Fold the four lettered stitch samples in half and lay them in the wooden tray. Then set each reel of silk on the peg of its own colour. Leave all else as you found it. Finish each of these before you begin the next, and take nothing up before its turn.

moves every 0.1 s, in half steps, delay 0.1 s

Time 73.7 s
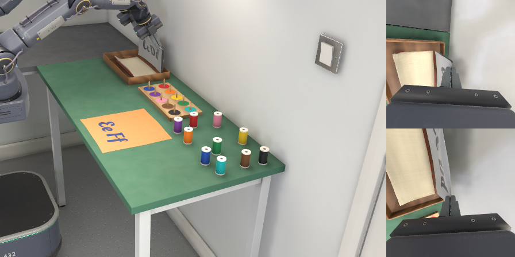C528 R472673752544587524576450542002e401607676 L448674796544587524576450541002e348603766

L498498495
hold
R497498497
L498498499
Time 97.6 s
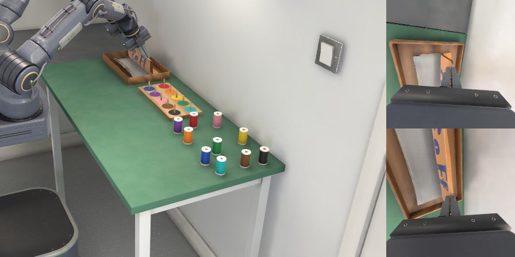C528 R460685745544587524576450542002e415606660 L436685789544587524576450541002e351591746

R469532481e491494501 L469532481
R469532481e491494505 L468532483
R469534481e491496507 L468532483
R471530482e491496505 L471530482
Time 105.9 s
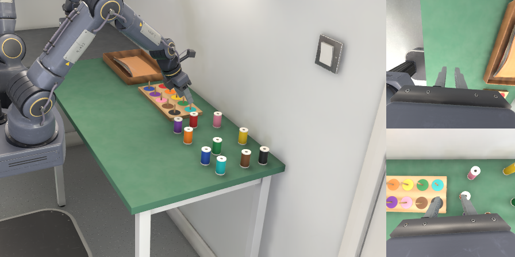C528 R505684643538588526557500418051e442584581 L390672721500600500588500548020e334571684

B501480499
hold
hold
hold
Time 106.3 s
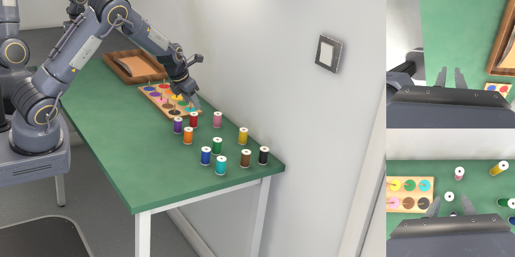C528 R510684634539588526557500418051e447584572 L395672712500600500588500548020e340571675

hold
hold
R502512501
R505528504
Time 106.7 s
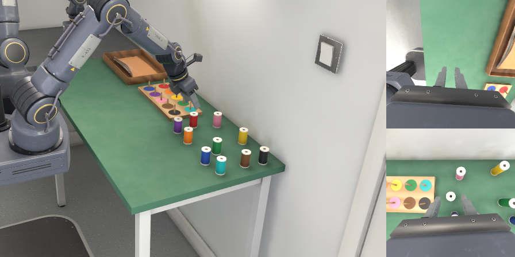C528 R510684635539588526557500418051e447584573 L395672713500600500588500548020e340571676

R512548507
R517558507
R517558507
R512552507
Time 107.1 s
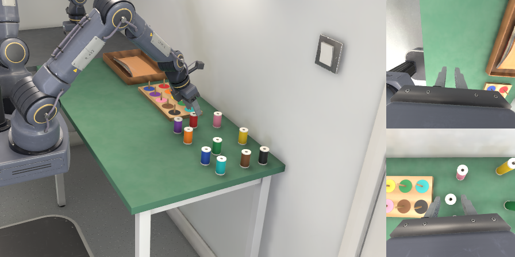C528 R512693637539589526556500417051e451589577 L395672713500600500588500548020e340571676

R509540506
R506528502503500499500
R502512501
hold
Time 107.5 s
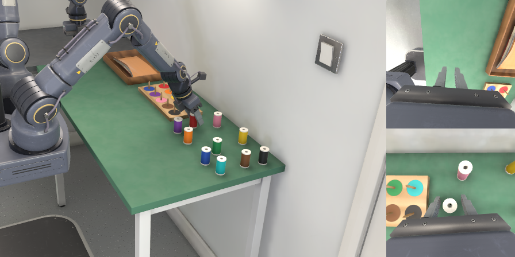C528 R515702638539588526557500417051e454594582 L395672713500600500588500548020e340571676

R498498499
R499498497500500500496
hold
R498498499500500500496
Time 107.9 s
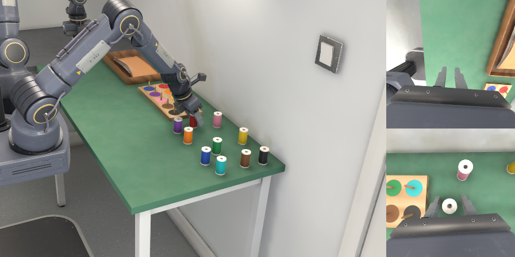C528 R515702638539588527557500418050e455594582 L395672713500600500588500548020e340571676

R498498499500500500496
hold
hold
hold
hold
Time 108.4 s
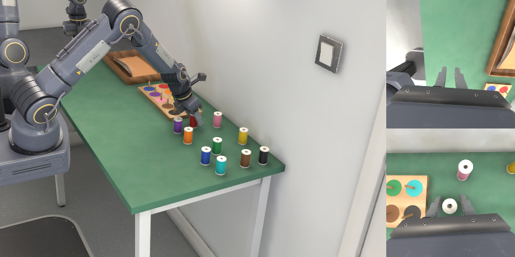C528 R515702638539588527557500418043e455594582 L395672713500600500588500548020e340571676

R500500500500500500496
hold
R498498499500500500496
hold
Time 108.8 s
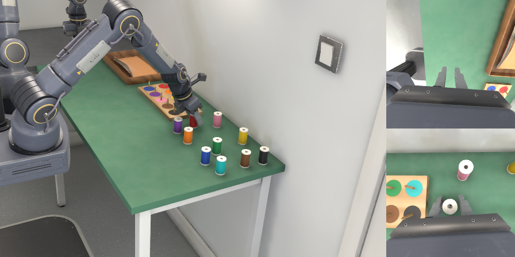C528 R515703638539588527557500418035e455594583 L395672713500600500588500548020e340571676

R499498497500500500496
hold
R499500497500500500496
hold
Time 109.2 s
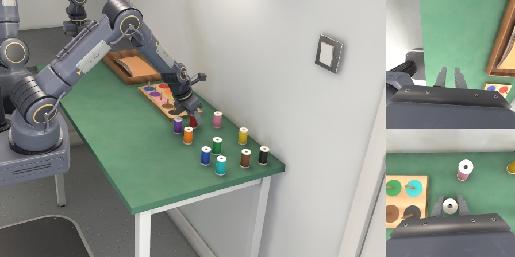C528 R515702638539588527557500418029e455594582 L395672713500600500588500548020e340571676

R498498499500500500496
hold
R498498499500500500496
R499498497500500500505
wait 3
R500478500
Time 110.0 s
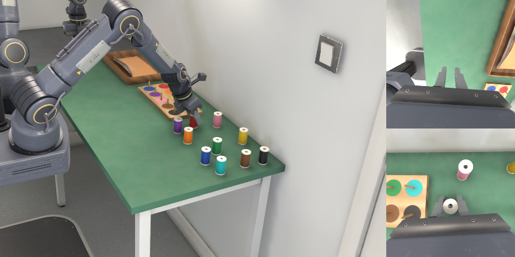C528 R515702638538588526557500418029e455594582 L395672713500600500588500548020e340571676

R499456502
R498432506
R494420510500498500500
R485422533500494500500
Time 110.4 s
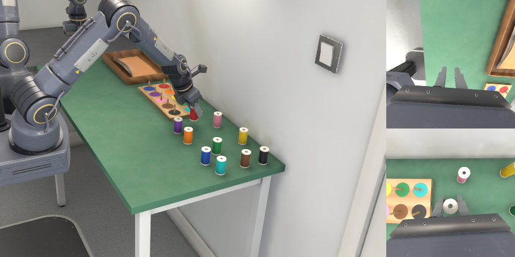C528 R514693639539588526557500418029e453591579 L395672713500600500588500548020e340571676

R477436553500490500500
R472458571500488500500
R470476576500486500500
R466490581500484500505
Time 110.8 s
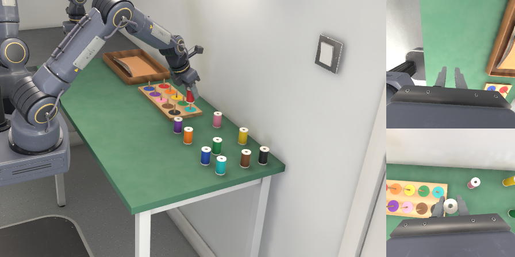C528 R510681650537589529562500422028e449588579 L395672713500600500588500548020e340571676

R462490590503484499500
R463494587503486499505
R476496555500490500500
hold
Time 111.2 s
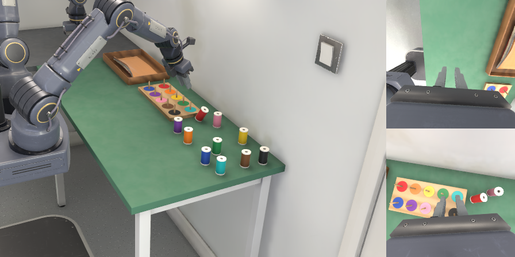C528 R502680668533588533570500429024e448591587 L395672713500600500588500548020e340571676

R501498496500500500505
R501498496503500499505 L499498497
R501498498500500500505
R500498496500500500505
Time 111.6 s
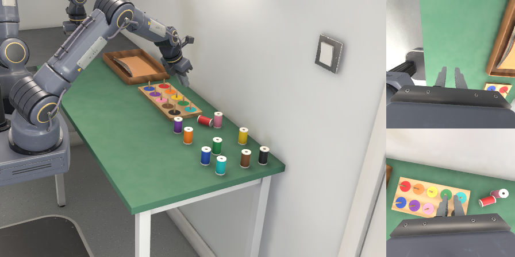C528 R502680669533588534571500429012e448591589 L395672713500600500588500548020e340571676

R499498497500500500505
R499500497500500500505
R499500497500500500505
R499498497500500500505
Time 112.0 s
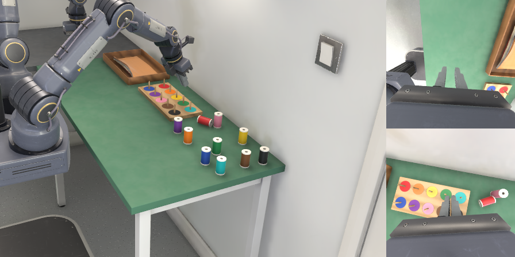C528 R502680669533588533571500429002e448592589 L395672713500600500588500548020e340571676

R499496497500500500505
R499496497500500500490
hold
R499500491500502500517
